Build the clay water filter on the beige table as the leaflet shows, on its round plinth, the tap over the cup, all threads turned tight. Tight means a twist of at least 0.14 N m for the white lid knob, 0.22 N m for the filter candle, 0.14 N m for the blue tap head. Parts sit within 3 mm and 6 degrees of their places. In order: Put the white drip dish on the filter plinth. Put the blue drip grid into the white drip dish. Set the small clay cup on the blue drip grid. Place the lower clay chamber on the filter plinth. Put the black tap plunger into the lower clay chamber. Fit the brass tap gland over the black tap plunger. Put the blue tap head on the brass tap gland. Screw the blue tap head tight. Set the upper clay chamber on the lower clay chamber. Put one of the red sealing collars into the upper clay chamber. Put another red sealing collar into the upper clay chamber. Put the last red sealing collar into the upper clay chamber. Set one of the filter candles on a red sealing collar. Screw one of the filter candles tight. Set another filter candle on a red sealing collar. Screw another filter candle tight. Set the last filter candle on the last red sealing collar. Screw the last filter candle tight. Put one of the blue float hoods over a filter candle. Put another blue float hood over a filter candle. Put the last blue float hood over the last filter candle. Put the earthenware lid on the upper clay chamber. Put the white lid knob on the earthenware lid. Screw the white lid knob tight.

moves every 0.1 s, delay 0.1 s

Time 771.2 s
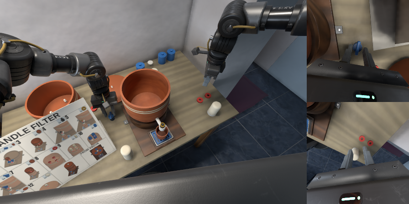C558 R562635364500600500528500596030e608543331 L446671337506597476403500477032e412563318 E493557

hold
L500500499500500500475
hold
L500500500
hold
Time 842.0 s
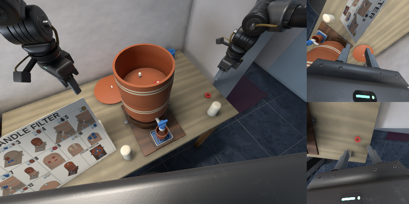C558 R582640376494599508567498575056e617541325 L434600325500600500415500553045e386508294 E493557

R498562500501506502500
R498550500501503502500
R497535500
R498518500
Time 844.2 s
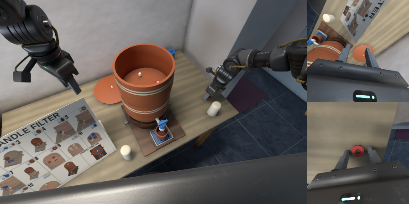C558 R581680375491599509573500568047e609568328 L434600325500600499415500553045e386508294 E493557

hold
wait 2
R500495500500500500496
R500489500
R500475500
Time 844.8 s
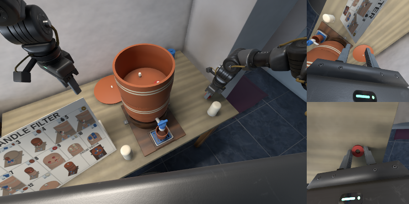C558 R581679375492599509573500568035e609567329 L434600325500600499415500553045e386508294 E493557

R500462500
R500448500500501500500
R500440500500502500500
R499436499
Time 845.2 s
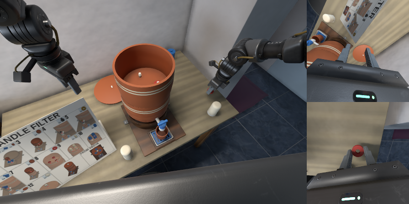C558 R581665375492599510573499568035e614558327 L434600325500600499415500553045e386508294 E493557

R499435500499502500500
R499435499499503500500e508460492
R497435499499504500500e505460492
R492436498499504500500e501462493
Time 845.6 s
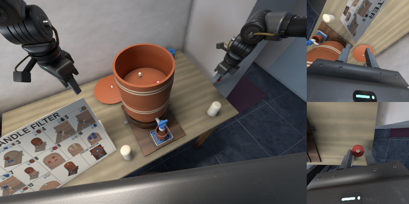C558 R581640375492599510575500566035e619543324 L434600325500600499415500553045e386508294 E493557

R486437498499503500500
R477440497500503500500
R470443495500503500500
R461449493499503500500
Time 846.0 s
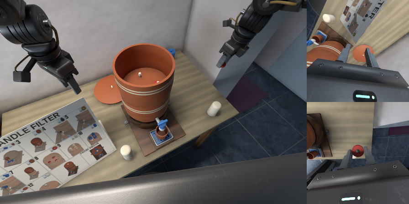C557 R576615374492599511578500562035e619528322 L434600325500600499415500553045e386508294 E493557

R455456492499503499500e470466506
R448462491499503499500e463464507
R444468491500503500500e461469507
R442475490500503500500
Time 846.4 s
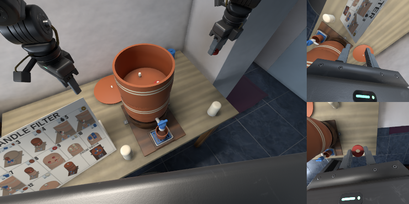C558 R559596371493599510581499558035e608515323 L434600325500600499415500553045e386508294 E493557

R440480490500503500500e456480508
R439483490500503500500e452478505
R438483490500503501500e449480504
R438483489500503501500
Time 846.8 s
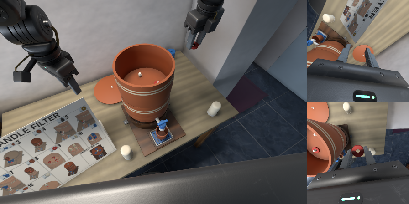C558 R535588367494599511584499555035e590506326 L434600325500600499415500553045e386508294 E493557

R438484489500503500500
R439489489500503500500
R438496489500503500500
R441510490500503500500
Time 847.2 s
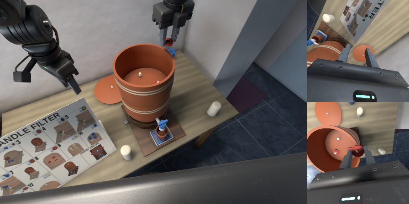C557 R511582363494599511586499551035e569502327 L434600325500600499415500553045e386508295 E493557

R447525491500503500500
R461542494
R477551496500501501500
R491546498e490526510
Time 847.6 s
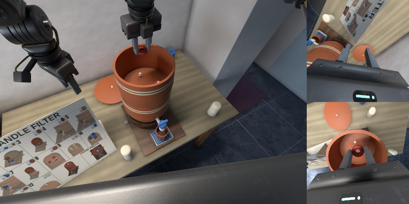C557 R490590359495599511588499548035e550508329 L434600325500600500415500553045e387508295 E493557

R498533499
R500517499
hold
R500500500
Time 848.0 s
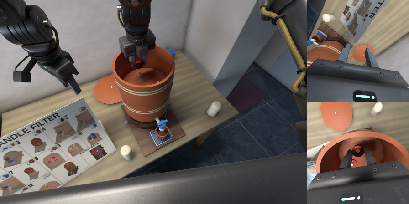C558 R487605358494599511588500547035e547516332 L434600325500600499415500553045e386508294 E493557

hold
R501500501500501500500
hold
hold
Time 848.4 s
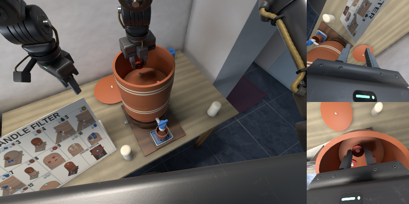C558 R487605358494599511588500547035e547516332 L434600325500600499415500553045e386508294 E493557

hold
R500506499
R500514499
R501519500
R501518500
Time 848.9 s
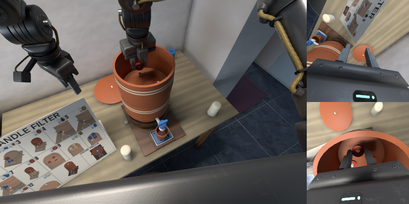C557 R487607358495599511588500547035e547518333 L434600325500600500415500553045e386508295 E493557

R500515500
R500512499
R500510500
R500509500
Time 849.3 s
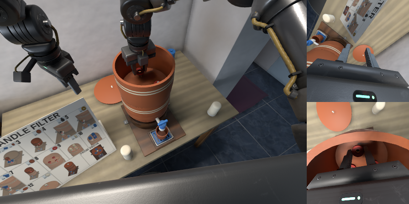C558 R487614358495599511588500547035e546522334 L434600325500600499415500553045e386508294 E493557

R500509500
R500509500
R500508500
R500507500
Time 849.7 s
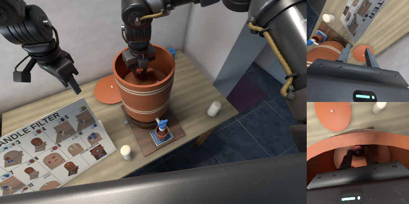C558 R487617358495599511588500547035e546525335 L434600325500600499415500553045e386508294 E493557

R501505500
hold
hold
hold
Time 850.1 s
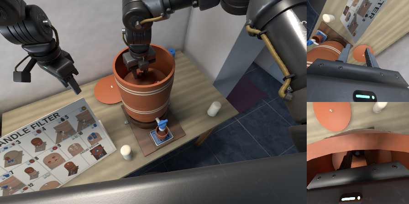C557 R488619358494599511588500547035e546526335 L434600325500600499415500553045e386508294 E493557

R500500500501500500510
hold
hold
hold
hold
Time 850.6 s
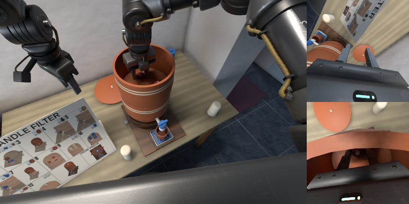C558 R487619358494599512588499547045e546526335 L434600325500600499415500553045e386508294 E493557

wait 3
R500486500 L507504493500499500500
R500471500 L516509485500497500519
R501452499499500500500 L527515475500493500500
R504441498 L536518469501487500500e523505518
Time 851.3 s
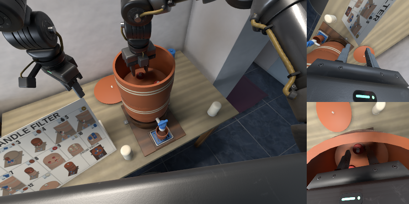C558 R488612358494599512588499547045e547523334 L438603321500600499414500550053e387508295 E493557

R511436498499500499500 L541521466500483500500e531506523
R520438496498500499500 L543523466500481500500e539508526
R533447494498500499500e529457482 L542526468500480500500
R546459491498500499500e540461482 L542529470500480499500
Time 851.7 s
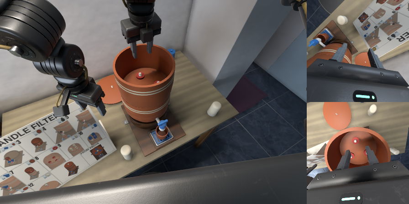C557 R493588357495599510588500547045e551508329 L454612309499600500404499529064e399511305 E493557

R558475489498500499500e552473486 L539534472500480499500
R564490488497500499500 L534540473500480500500
R566504488 L526545475500480500500
R565512489498500499500 L518549477500481500500
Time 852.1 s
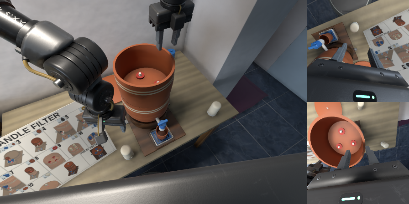C557 R515579353496600507588500547045e571496324 L469626298499600500400499502064e419521316 E493557

R564517488498500498500 L510552482500482499500
R562519487497500498500e554511490 L505551488500485499500e517551509
R560526488e552516490 L502542493500490500500
R557533489498500499500e548521491 L500530497
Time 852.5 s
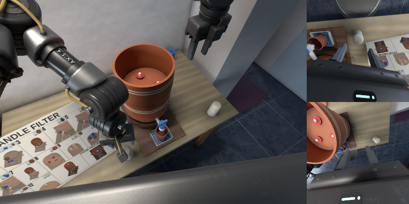C558 R541586348498600505588500547045e595500321 L473646291500600500402500480064e431541321 E493557

R550543490498500499500e541527495 L500515500500499500500
R542550492498500499500e533534500
R531557494498500499500e524540506
R522561495498500499500e515543510 L499500500
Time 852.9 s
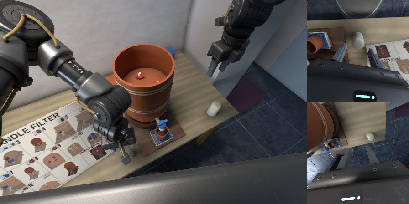C557 R560604345499600502588500547045e611511319 L473652291500600500403500477064e432549322 E493557

R513563497498500499500
R507562498 L500500500
R502550499500500499500
R501536499
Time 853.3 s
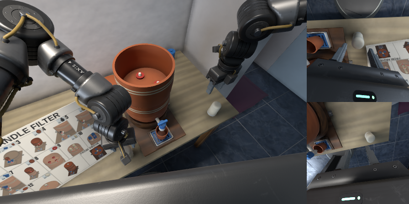C558 R565628344500600499588500547045e615527324 L473652291500600500403500478064e432549322 E493557

R500518500
R500507500
hold
hold
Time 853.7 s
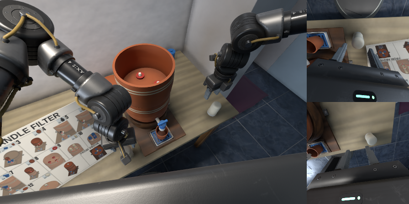C557 R565635344500600500588500547045e614534326 L473652291500600500403500478064e432549322 E493557

hold
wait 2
L500509499
L500519498
L500525498
